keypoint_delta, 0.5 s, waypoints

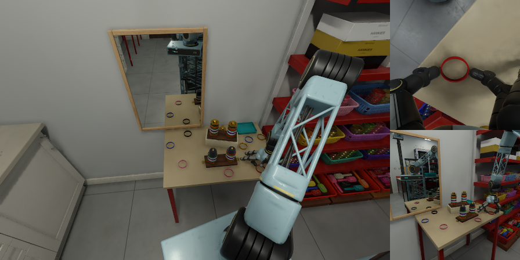R 422 942 595, -1 100 0, -74 -1 67, 57, tips 0 -41 165, 30 125 157, 0 39 168, -30 125 157. Base. Camera 956, 0 71 71, 100 0 0

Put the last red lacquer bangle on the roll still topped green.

R500502500492501507508501493t500504493i500500500m500494493r500501500 B500500500
